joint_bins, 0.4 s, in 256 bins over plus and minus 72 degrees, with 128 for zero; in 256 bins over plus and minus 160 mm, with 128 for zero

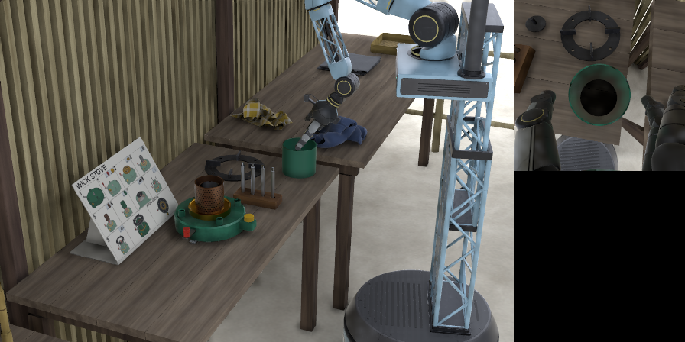R joints 26 68 -2 137 -15 -58 83, 504 -171 156, 56 -7 -82, -13 -99 -1, 152, tips 0 -91 176, 30 123 159, 0 88 178, -30 124 157. Torso joints 812. Base. Camera 247 2767 1420, 14 -89 -43, -99 -15 0

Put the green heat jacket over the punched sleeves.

127 130 128 125 130 128 128 255 128 128 128 128 128 128 128 128 128 128 128 128 128 128 128 128
